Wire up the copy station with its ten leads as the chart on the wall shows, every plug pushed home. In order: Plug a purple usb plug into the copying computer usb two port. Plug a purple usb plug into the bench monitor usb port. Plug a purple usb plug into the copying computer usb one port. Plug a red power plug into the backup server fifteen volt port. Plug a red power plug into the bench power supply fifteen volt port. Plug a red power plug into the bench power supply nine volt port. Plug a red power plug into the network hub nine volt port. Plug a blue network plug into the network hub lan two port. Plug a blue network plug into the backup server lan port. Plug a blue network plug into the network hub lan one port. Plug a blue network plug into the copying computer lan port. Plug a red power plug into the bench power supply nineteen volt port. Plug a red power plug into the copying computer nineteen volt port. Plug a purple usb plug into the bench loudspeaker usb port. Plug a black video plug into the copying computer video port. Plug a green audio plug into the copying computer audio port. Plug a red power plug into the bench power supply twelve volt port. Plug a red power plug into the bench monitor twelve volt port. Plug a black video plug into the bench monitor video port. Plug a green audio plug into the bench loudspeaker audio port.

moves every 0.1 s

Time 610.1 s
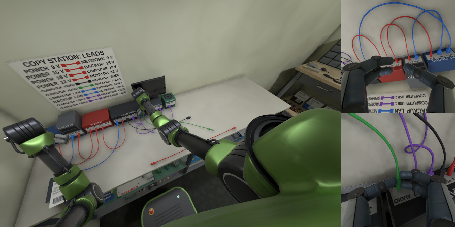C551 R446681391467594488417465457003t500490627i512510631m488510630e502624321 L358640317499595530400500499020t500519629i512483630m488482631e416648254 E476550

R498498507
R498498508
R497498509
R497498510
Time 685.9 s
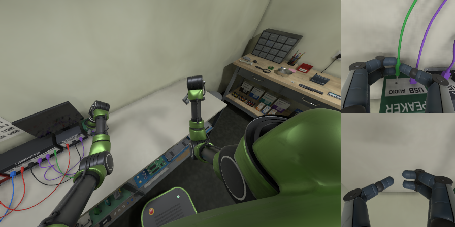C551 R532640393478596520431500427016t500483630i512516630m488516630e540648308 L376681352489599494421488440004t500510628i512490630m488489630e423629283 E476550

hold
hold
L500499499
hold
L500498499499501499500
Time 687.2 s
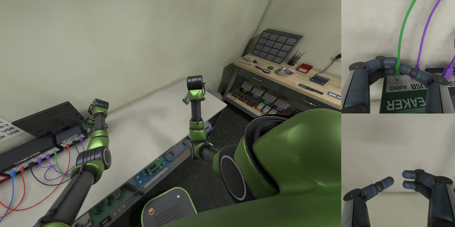C551 R532640393478596520431500427016t500483630i512516630m488516630e540648308 L374681354491599491419488442004t500510628i512490630m488490630e422625287 E476550

L497499503
L497499502
L498499501
hold
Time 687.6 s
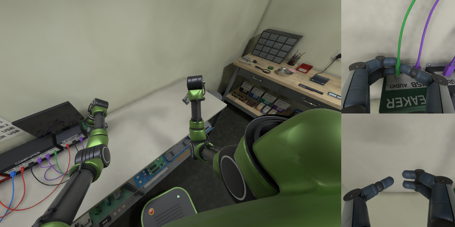C551 R532640393478596520431500427016t500483630i512516630m488516630e540648308 L374681355491599491419488442004t500510628i512490630m488490630e421623288 E476550

hold
hold
L498499501t500490494i500511494m500510494
L497499503500501500500t500489493i500511493m500511493
L495499504t500488493i500512493
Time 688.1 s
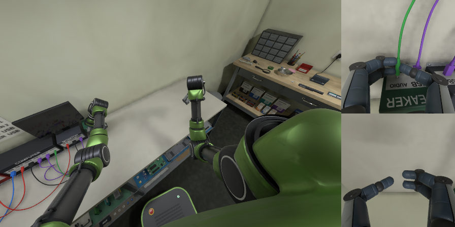C551 R532640393478596520431500427016t500483630i512516630m488516630e540648308 L373681355491599491419488442003t500510628i512490630m488490630e421622289 E476550

L495499505
L495499505t500487491i500511494m500510494
L494498506501500500500
L493498507
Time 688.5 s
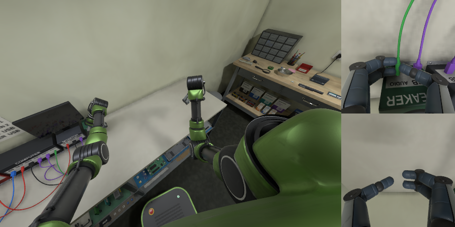C551 R532640393478596520431500427016t500483630i512516630m488516630e540648309 L372681357492599491419488443003t500510628i512490630m488490630e420620291 E476550

L493498507
L494498506
L496498504
L498498501
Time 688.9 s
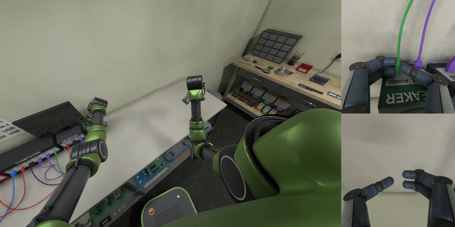C551 R532640394478596520431500427016t500483630i512516630m488516630e540648309 L371681358492599491419488443003t500510627i512490630m488490630e419617292 E476550

L500498498
hold
L500498498
hold
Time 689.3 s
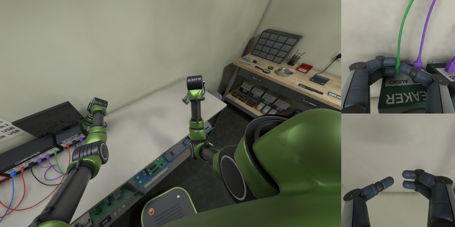C551 R532640393478596520431500427016t500483630i512516630m488516630e540647308 L372681357492599492419488443003t500509627i512490630m488490630e420620290 E476550

hold
L500498499
hold
Lt500494496i500506497m500506497
Lt500499500i500501500m500501500
L500498498t500502500i500499500m500499500
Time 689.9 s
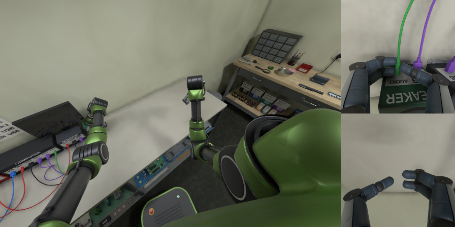C551 R532640393478596520431500427016t500483630i512516630m488516630e540647308 L372681357492599492419488443004t500510628i512490631m488490630e420620290 E476550

Lt500503500i500497500m500497500
Li500497499m500497499
hold
Lt500501500i500498500
Lt500502501m500499500
L501499498m500499501
hold
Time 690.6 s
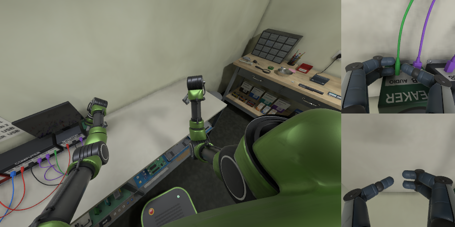C551 R532640393478596520431500427016t500483630i512516630m488516630e540648308 L372680357491599492419488443012t500515629i512486631m488486630e420620290 E476550

L501499498t500501501
Lt500501501
L501496498
L501489498
L502480498503500502500
L505471497506500504500
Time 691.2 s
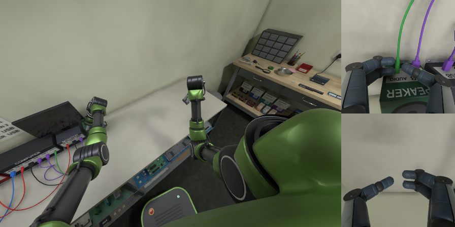C551 R532640393478596520431500427016t500483630i512516630m488516630e540648308 L372679357491599492419488443013t500515629i512486631m488485631e420621289 E476550

L510466493510501506500
L514462488514501508500
L514461478517502507500
L511459468519504505500
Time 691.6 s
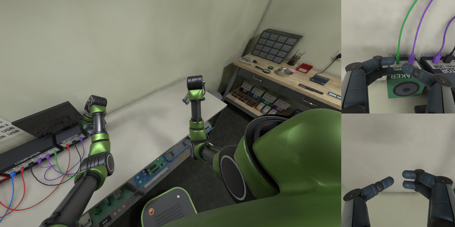C551 R532640393478596520431500427016t500483630i512516630m488516630e540648308 L376667354484598506419490442013t500515629i512486631m488485631e425632280 E476550

L500459456518510501500
L487459446514517497500
L474460440509525494500
L466462437505530495500
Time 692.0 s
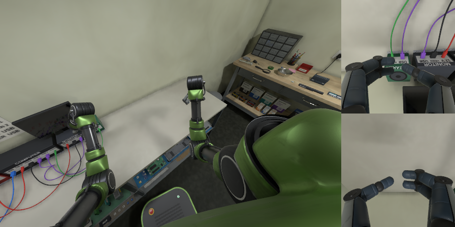C551 R532640393478596520431500427016t500483630i512516630m488516630e540648308 L373653340488596526411501455013t500515629i512485631m488485631e425644265 E476550

L463465440502531498500
L465469445501529501500
L470474454500525503500
L476480463499520504500
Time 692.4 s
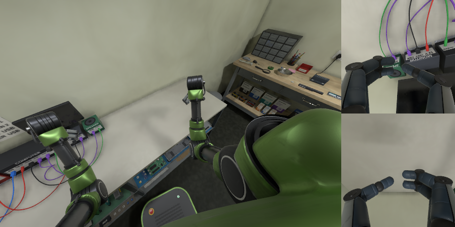C551 R532640393478596520431500427016t500483630i512516630m488516630e540647309 L363643322499595530401503486013t500515629i512485631m488485631e418647256 E476550

L483486475499513503500
L491492486500507502500
L496496494500503501500
hold
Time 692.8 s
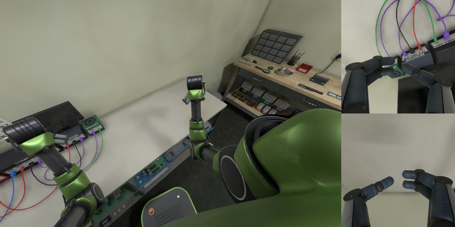C551 R532640393478596520431500427016t500483630i512516630m488516630e540647309 L358640316500596529400500498013t500515629i512485631m488485631e415647253 E476550

hold
hold
E507499
E529495
E561490
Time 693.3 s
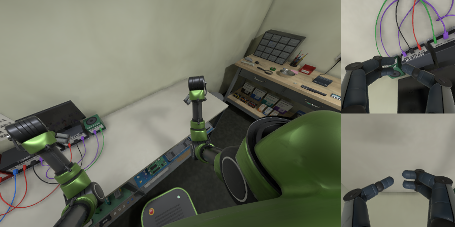C551 R537640392479596521429500429016t500483630i512516630m488516630e543648307 L361640321500596529400500501013t500515629i512485631m488485631e416648256 E478550

E595485
E623480
E640477
E645476
